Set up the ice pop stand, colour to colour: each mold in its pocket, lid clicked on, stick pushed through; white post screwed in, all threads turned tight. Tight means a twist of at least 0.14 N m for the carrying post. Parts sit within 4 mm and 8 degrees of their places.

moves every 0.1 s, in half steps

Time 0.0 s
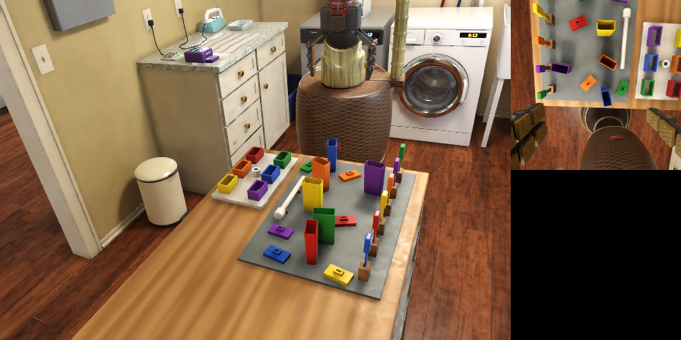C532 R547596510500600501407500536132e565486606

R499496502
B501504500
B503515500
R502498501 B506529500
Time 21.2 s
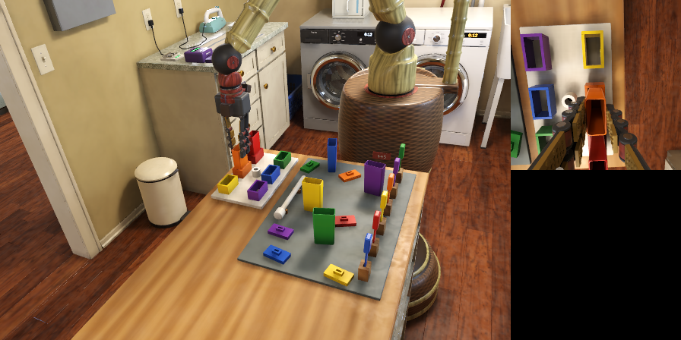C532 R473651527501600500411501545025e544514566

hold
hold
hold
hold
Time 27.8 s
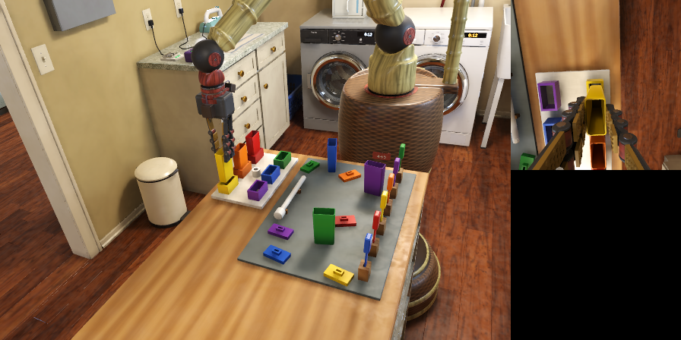C532 R463642507500600500411500545025e540520557

R502498501
R504500499499500498500
R504502499
R502506499
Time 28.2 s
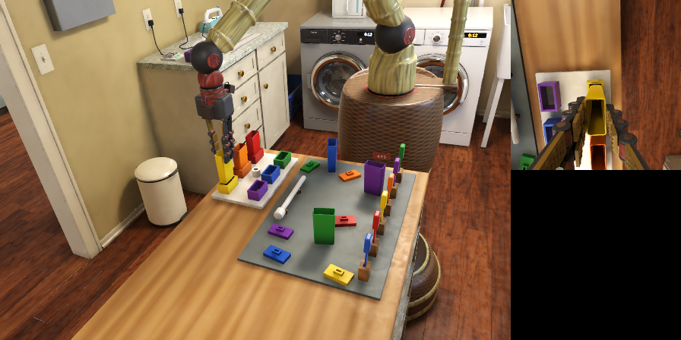C532 R463643507501600500411501545025e540521556

R502506501
R502506501
R502506501
R502506501
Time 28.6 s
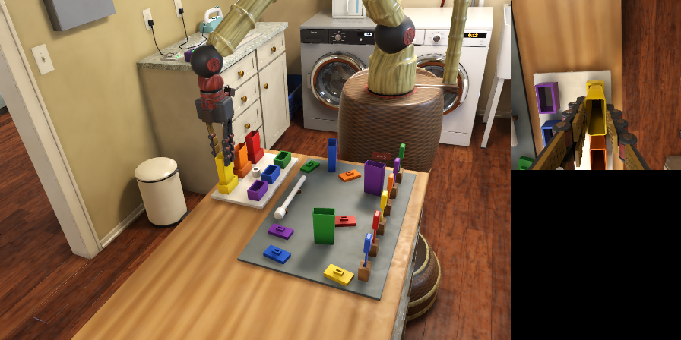C532 R463646507502600500411501545025e539522556

R502506501
R504506501
R504508501
R502508501
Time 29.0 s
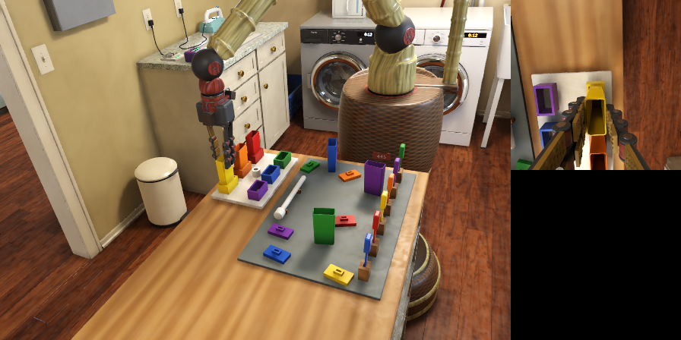C532 R463648506501600500411501545025e538523556

R502508501
R502508501
R502508501
R502506501
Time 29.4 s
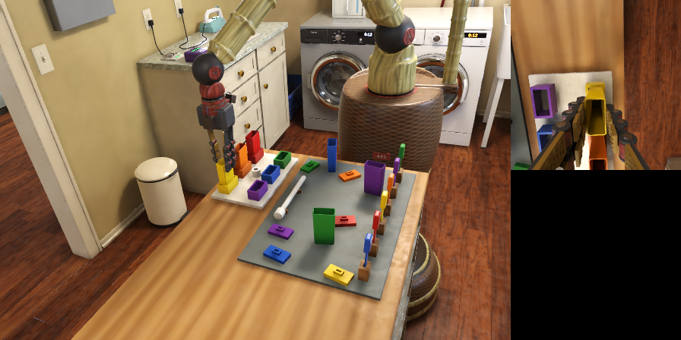C532 R463651507502600500411501545025e538525555

R502504501
hold
hold
R502500501500500500516
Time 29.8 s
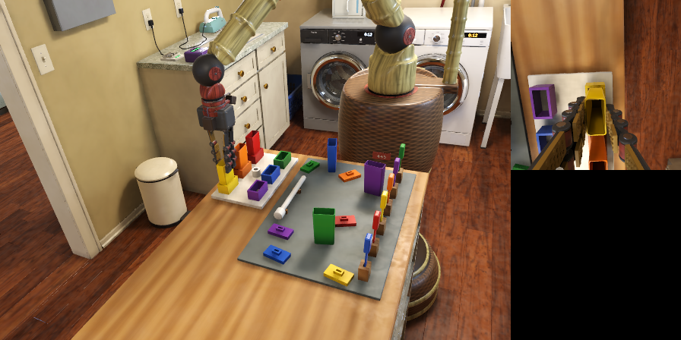C532 R463651507502600500411501545025e537525555

hold
hold
hold
hold
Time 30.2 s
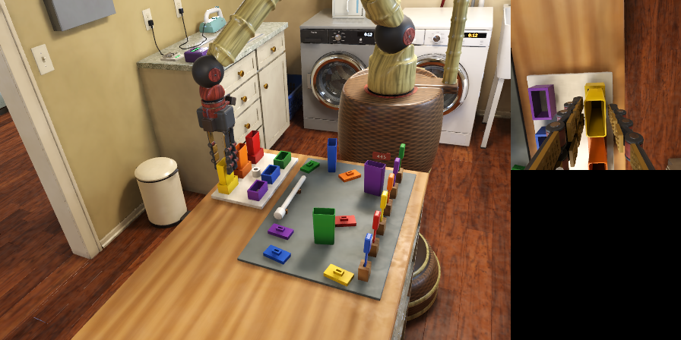C532 R463652506502600500411502545040e537525555

hold
R504486501
R502454501
R511424493500504500500
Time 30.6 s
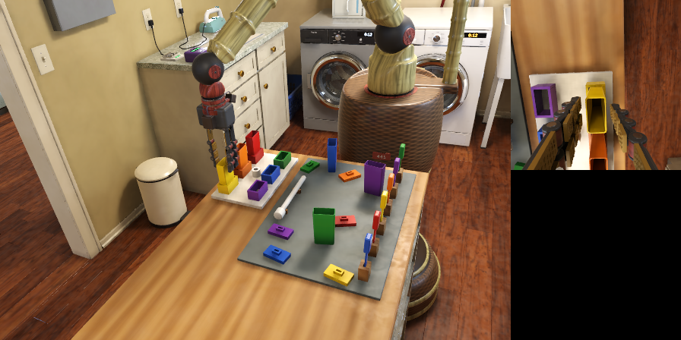C532 R463648506502600500411502545042e538523556

R540428465500518500500
R573452431500532500500
R589478413500544500500
R591492406500552500500
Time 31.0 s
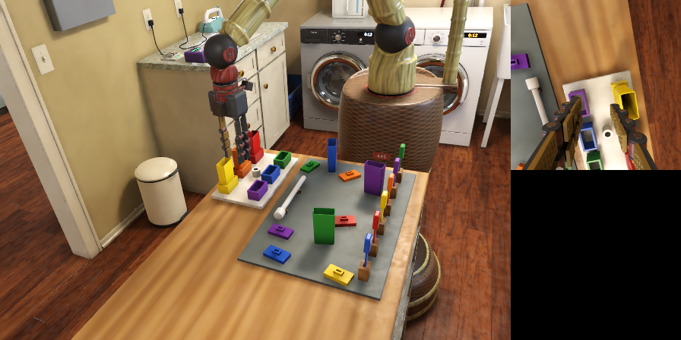C532 R476637493501600500423501563042e548517552

R594498407500558500500
R594496409500562500500
R594496409499564498500
R594496409498562499500
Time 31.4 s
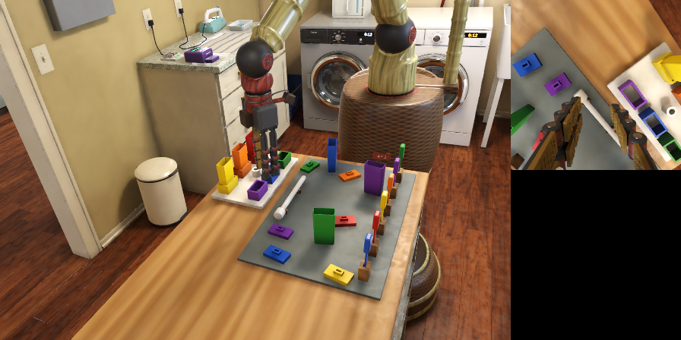C532 R494638475500600501453499588042e557517542

R594496407498562501500
R594496407500560500500
R594500407499554498500
R588506415498548499500
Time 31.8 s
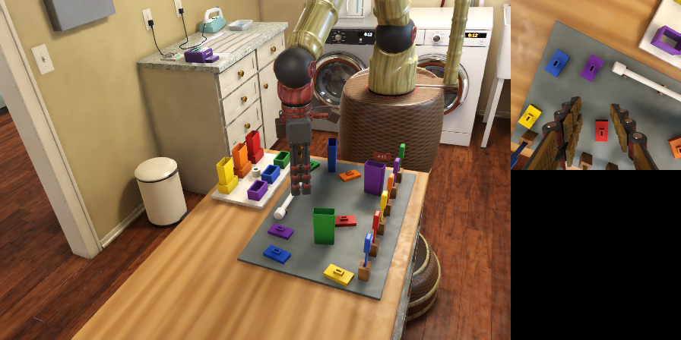C532 R516638452500600501502499600042e565520532

R564518438498534499500
R539524461498520499500
R519516485
hold
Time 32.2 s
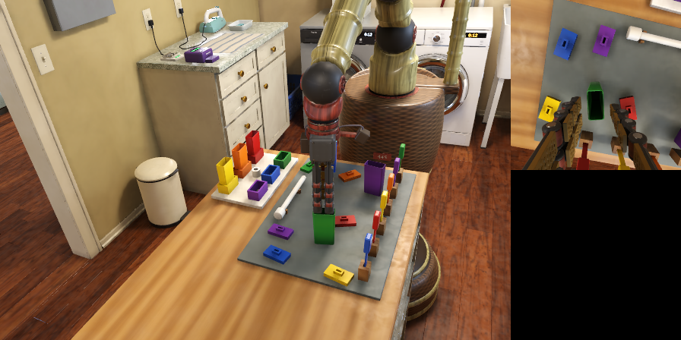C532 R527642442501600501520499598042e569524526

hold
Re490506486
hold
hold
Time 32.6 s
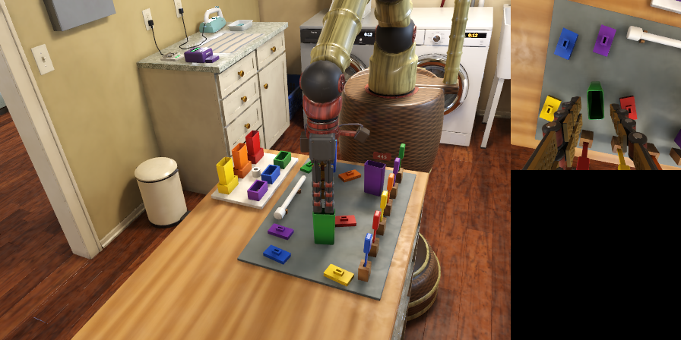C532 R526642442501600501519499598042e569524525

R499514502
R499530502
R501540502
R500536500
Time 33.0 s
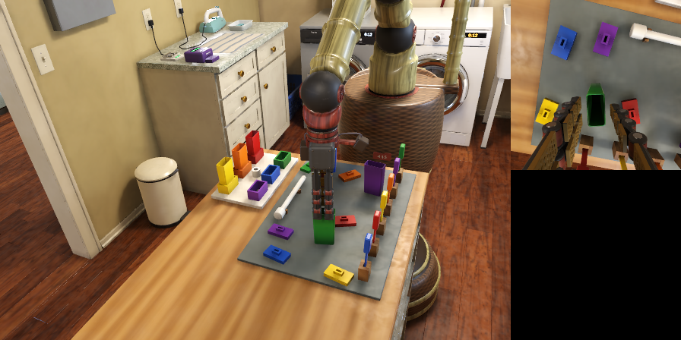C532 R526648442501600501519499598042e568526524

R501528502
R501516502
R501504504
hold
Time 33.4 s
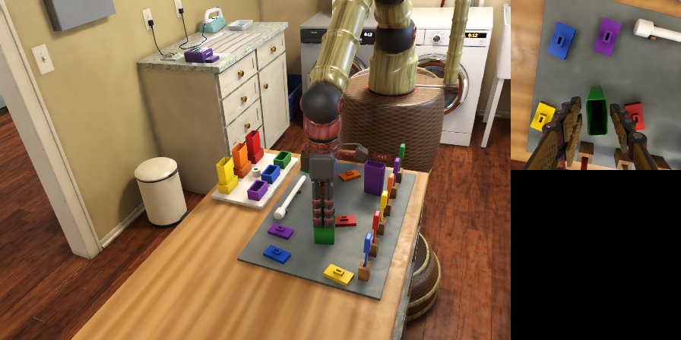C532 R526653442501600501519499598042e567528522

hold
hold
R501498502500500500479
hold
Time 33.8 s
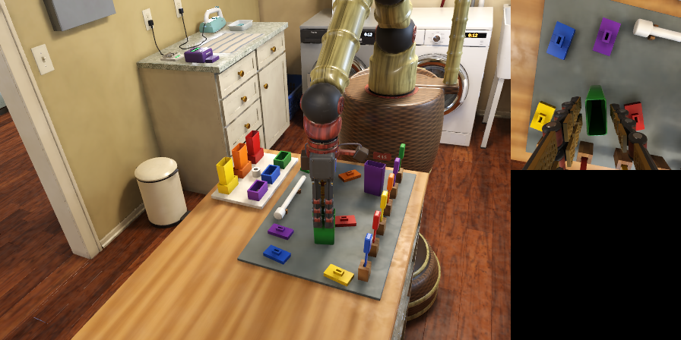C532 R526653442501600501519499598042e567528522

R501496502
hold
hold
hold
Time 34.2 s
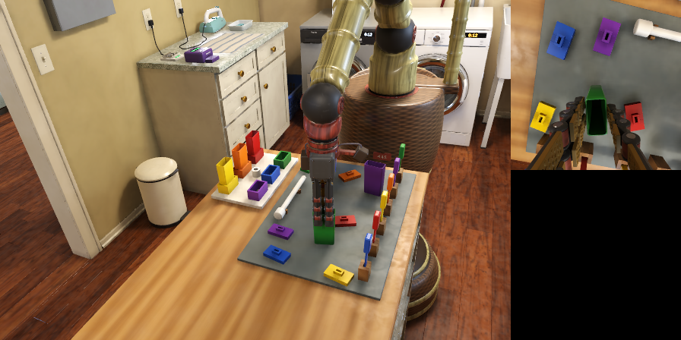C532 R526653442501600501519499598027e567528522

hold
hold
R500494506
R494474526500494500494
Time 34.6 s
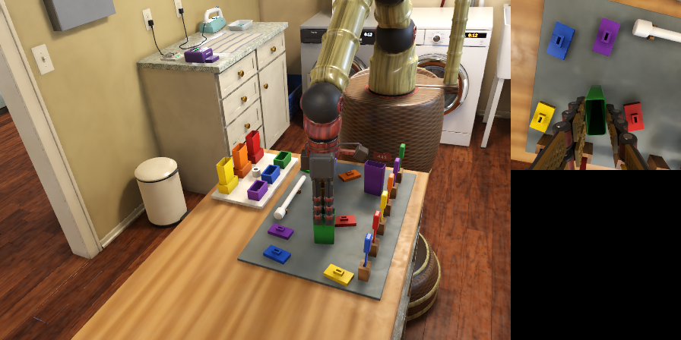C532 R526653442501600501519499598026e567528523

R489456552500484500500
R481456587500470500500
R476472616500460500500
R471482627500452500500
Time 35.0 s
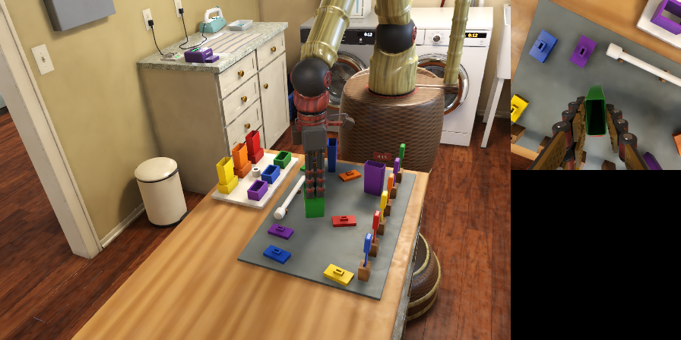C532 R522645463501600499494501600025e568517535

R471484627502448499500
R471486625504446501500
R473486625502444501500
R473486627502442501500
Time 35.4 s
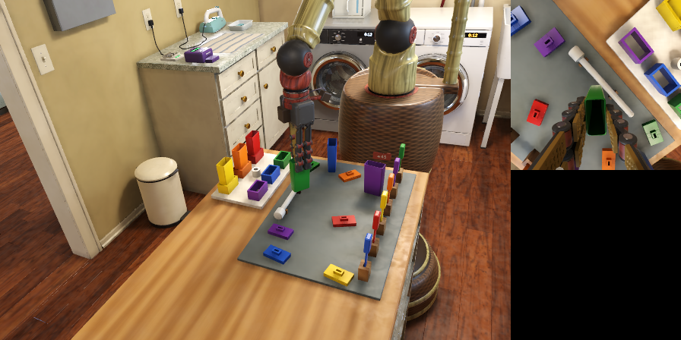C532 R516642490501600499454501589025e568507552

R474486629502442501500
R473484627504444499500
R473486627504446499500
R473488627502450501500
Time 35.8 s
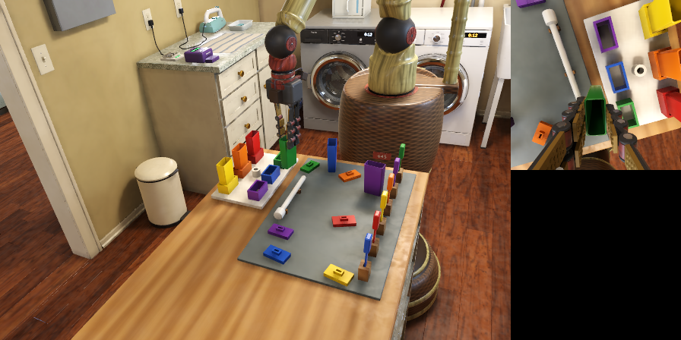C532 R510640518501600499422501562025e569500567

R475492620502456501500
R480506592502470501500
R487520561504482501500e482502509
R493516529e483502496
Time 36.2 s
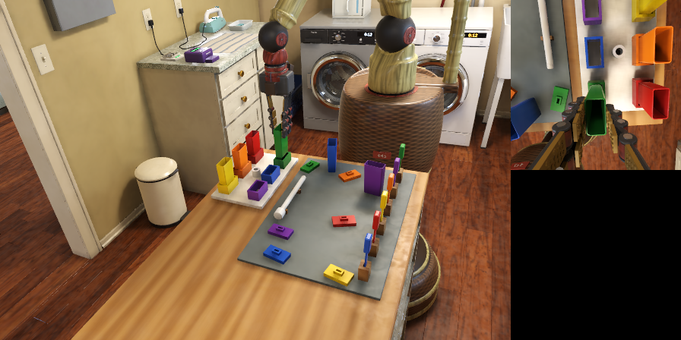C532 R506642536501600500411501545025e569498575

hold
R504498501500500500500
hold
hold
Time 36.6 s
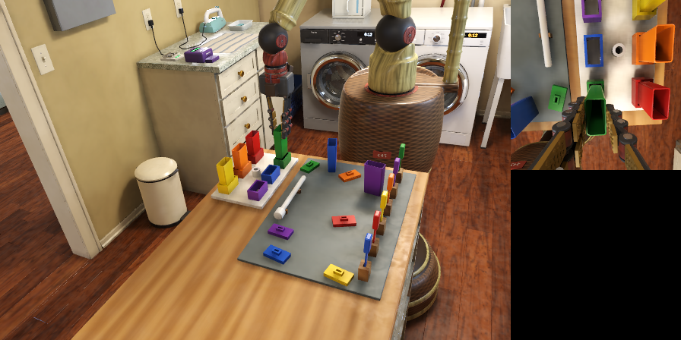C532 R506643536501600500411501545025e568498575

hold
hold
R502498501499498498500
R503500503
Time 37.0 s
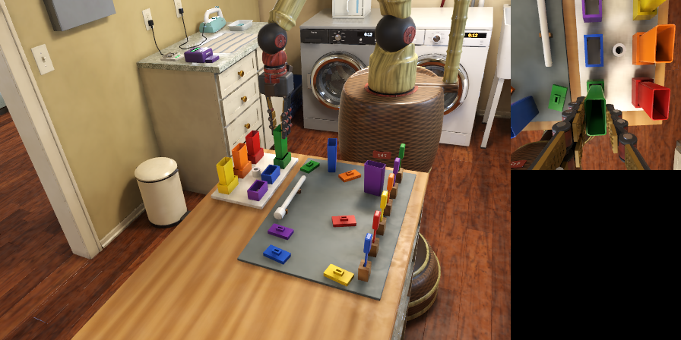C532 R506643536501600500411501545025e568498575

R503504503
R502508501
R502508501
R502508501
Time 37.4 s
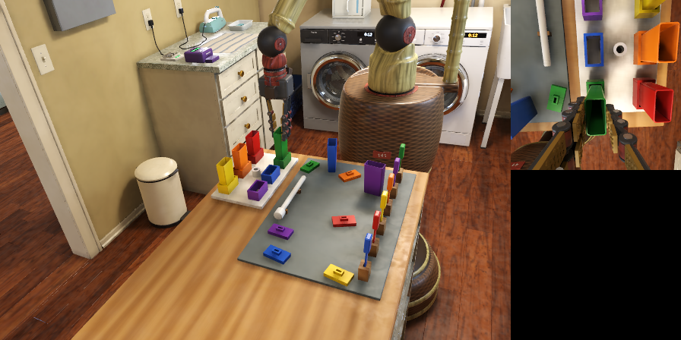C532 R506645536502600500410502544025e566499574

R502508501
R502508501
R502506501
R502508501
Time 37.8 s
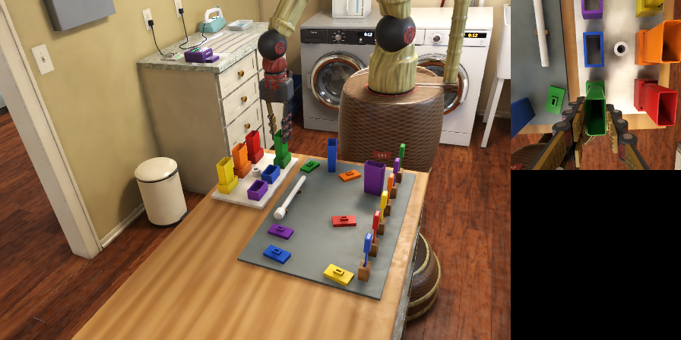C532 R506647536502600500410502544025e565500574

R502508501
R502508501
R502508501
R502508501
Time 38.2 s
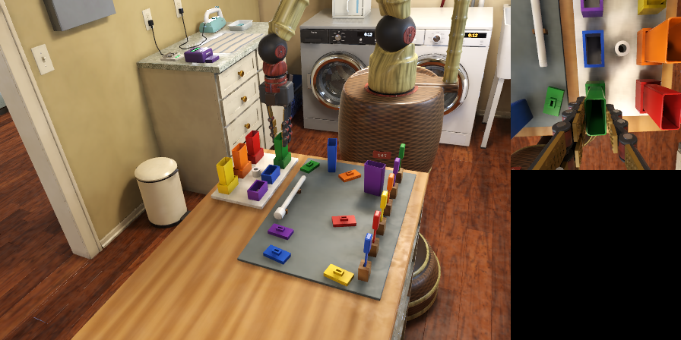C532 R506650536502600500410502544025e564501573

R502506501
hold
R502498501
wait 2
R502496501500500500516
hold
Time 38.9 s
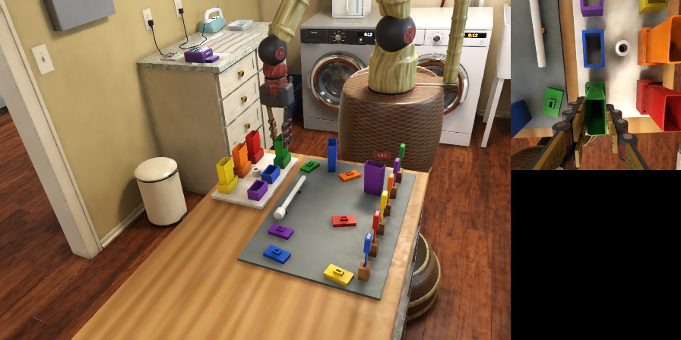C532 R506651536502600500410502545025e563502572

hold
hold
hold
hold
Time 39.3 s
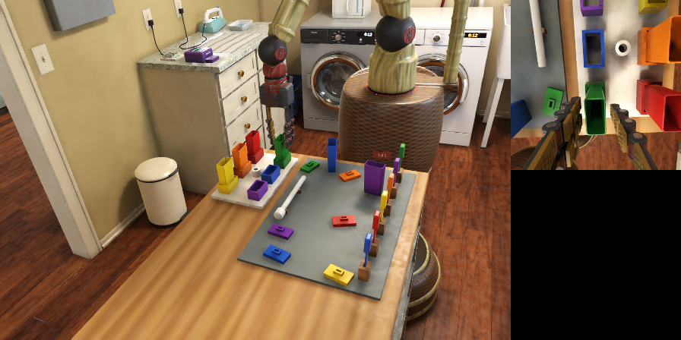C532 R506651536502600500410502545042e563502572

R502490501
R504464501
R514440498
R550442487501492502500
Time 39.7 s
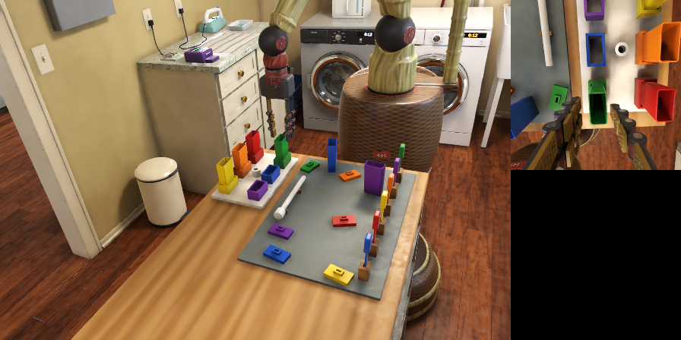C532 R508643535502600500410501544042e567499575

R589460477501484502500
R608476470500478500500
R607486468500478500500
R604494469499478498500
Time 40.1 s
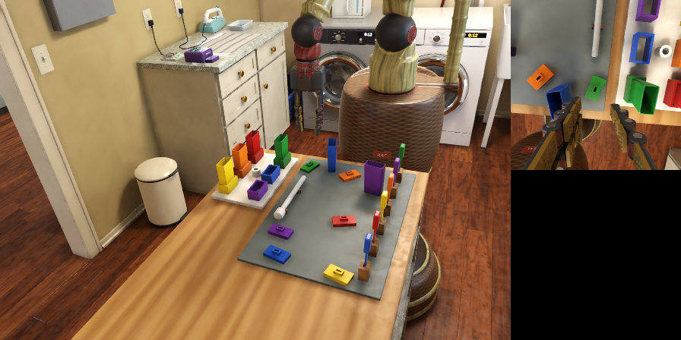C532 R530638529500600501404499529042e582493577

R596500473499480498500
R574514481499486498500
R545522490
R517514495
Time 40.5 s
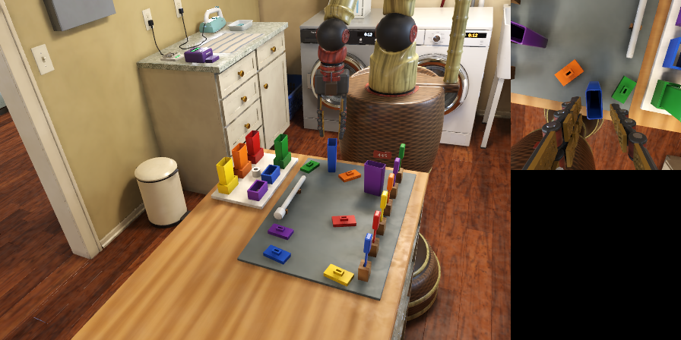C532 R544641525500600501402500521042e588492577

R504504501
hold
hold
R501496502
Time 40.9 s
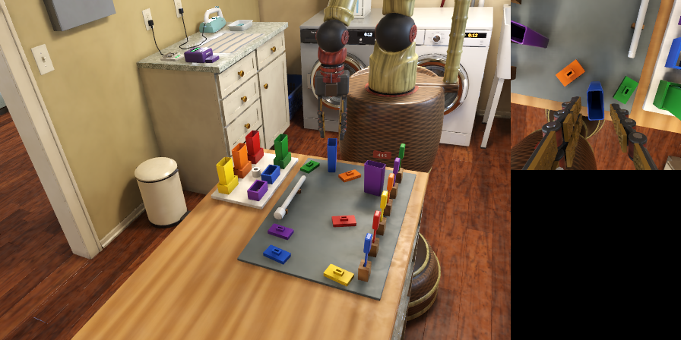C532 R544642525501600501402500521042e588493577

R500496500500498500500
R500508500
R501526502
R501536502
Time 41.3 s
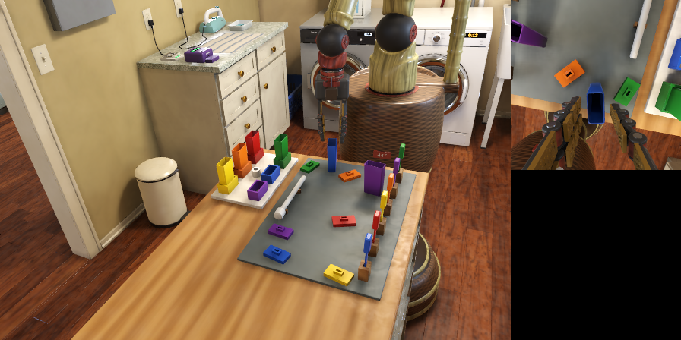C532 R544646525501600501402500520042e586494575

R501536502
R500528500
R501520502
R501510502
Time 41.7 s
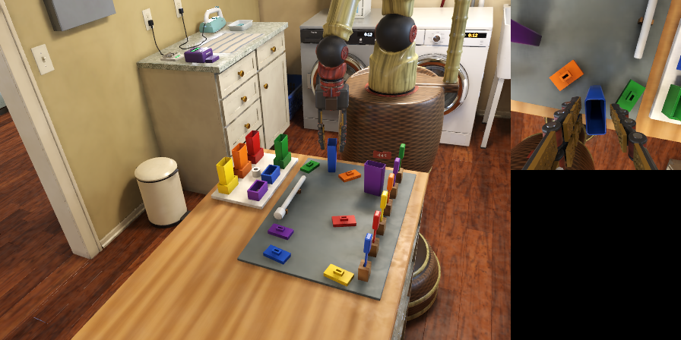C532 R544652525501600501402500520042e583497571

hold
hold
R501496502500502500479
hold
hold
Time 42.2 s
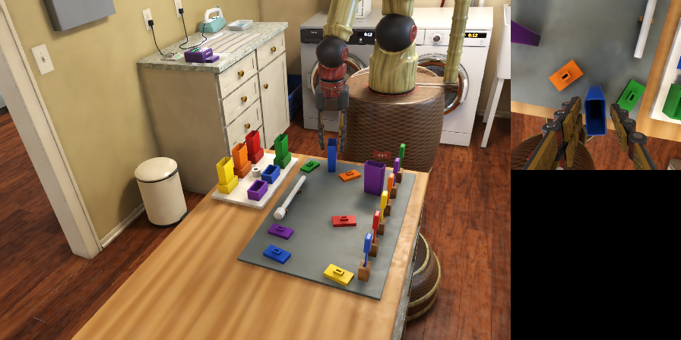C532 R544652525501600501402500521042e582497570

hold
hold
hold
hold
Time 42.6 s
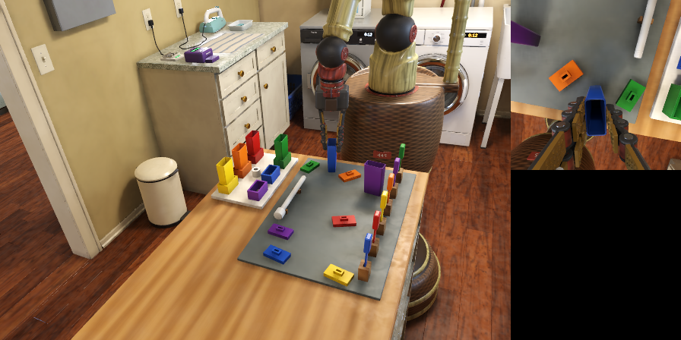C532 R544652525501600501402500521026e582497570

hold
hold
R489482499498500501494
R468458496498504501500
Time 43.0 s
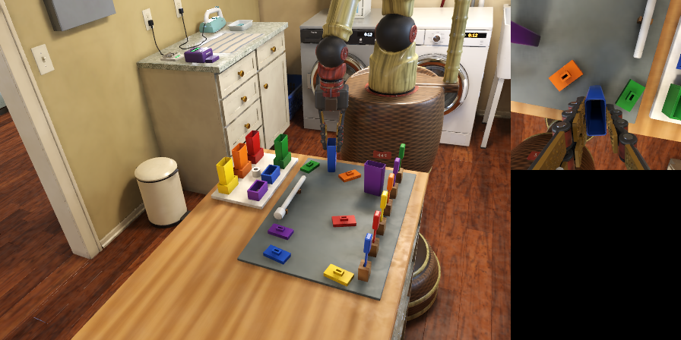C532 R543651524500600500402500521026e583496571

R435446490500510500500
R405454485502514499500
R385464480502518499500
R379468478501520502500
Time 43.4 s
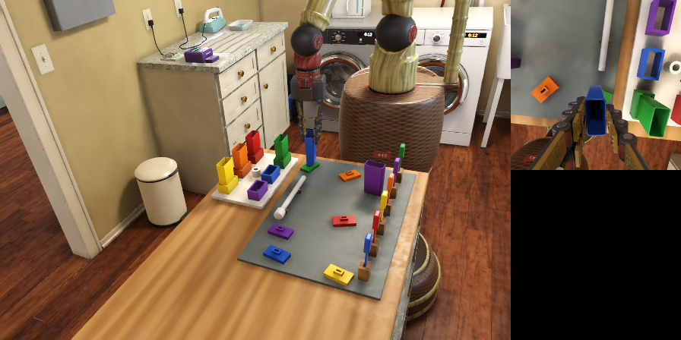C532 R524641521502600501405501531026e576497571

R381472479501520502500
R385476480501518502500
R407498485501514502500
R442524490499508504500
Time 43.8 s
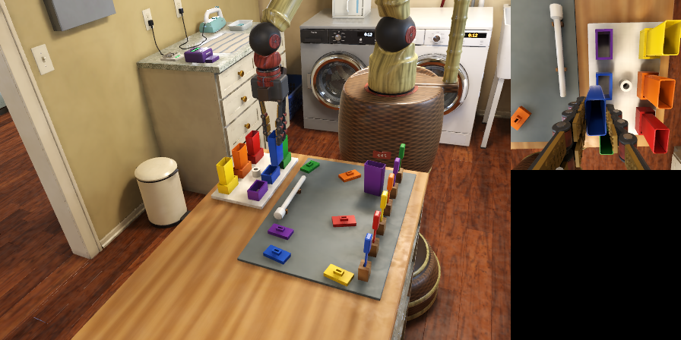C532 R501637517502600501409501542025e563502566

R474530496499504504500
R496512499
hold
hold
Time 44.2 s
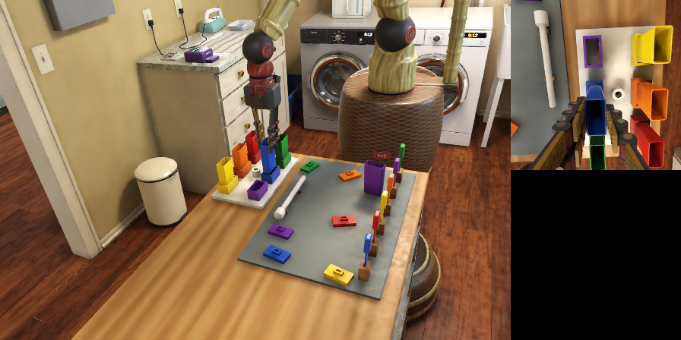C532 R496642516500600501411500545025e560505564

hold
hold
hold
R502498501
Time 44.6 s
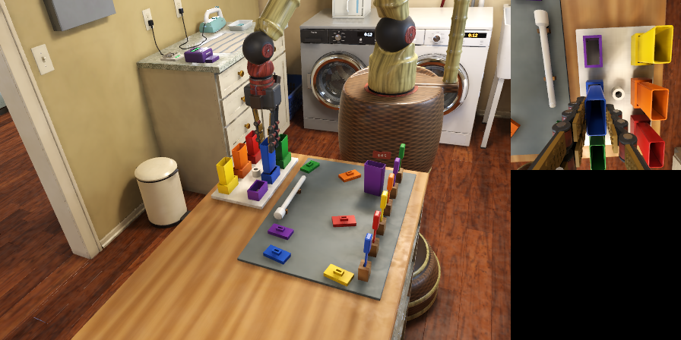C532 R495643515501600501411500545025e560505564

R502500501
R502504501
R502506501
R502506501
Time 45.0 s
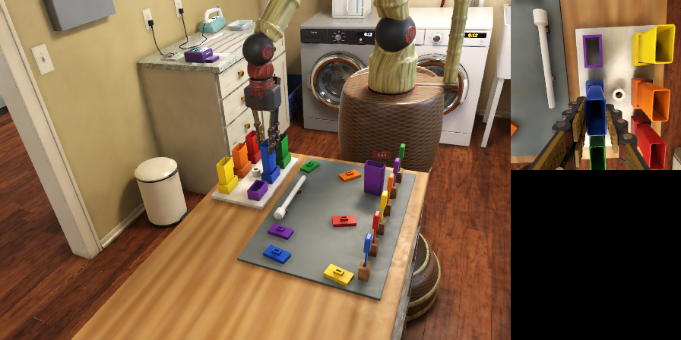C532 R495644515501600501411500545026e559505563

R502510501
R502496501
hold
hold
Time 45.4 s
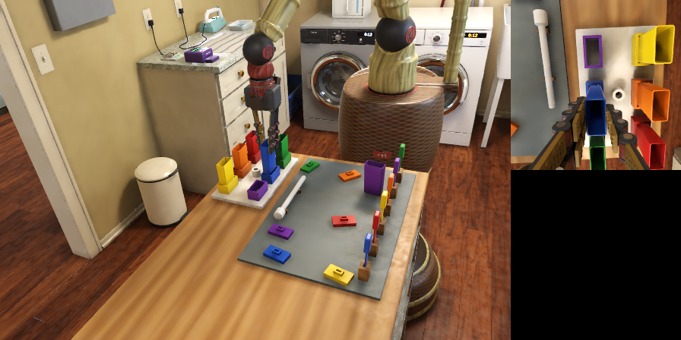C532 R495643515500600501411500545025e559505563

hold
hold
hold
hold
R504494499
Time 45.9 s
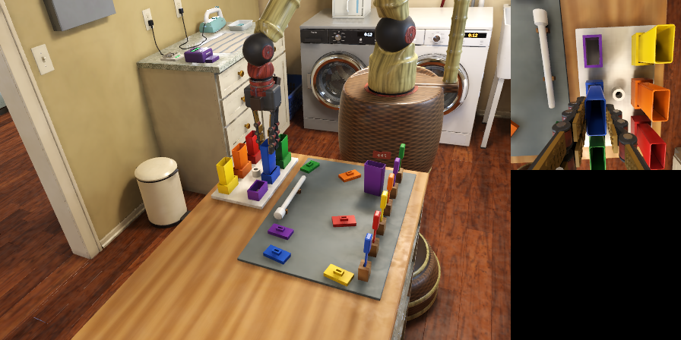C532 R495644516501600501411500545025e559505564

R504492501
R504494501
R502500501
R502506501
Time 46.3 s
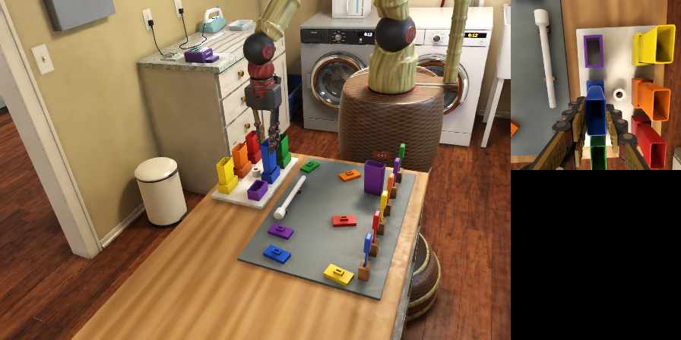C532 R496643515501600501411500545025e559505564

R502508501
R502508501
R502508501500498500500
R502508501
